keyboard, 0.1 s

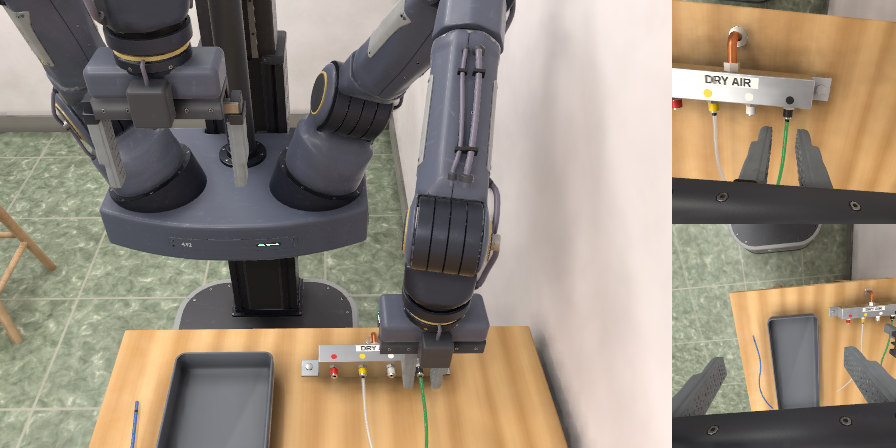R -153 351 478, 0 100 0, 100 0 1, 110. L 102 602 417, 0 100 0, 100 0 2, 22. Camera 646, 0 66 75, 100 0 0

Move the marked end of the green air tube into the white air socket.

L> f5 s1
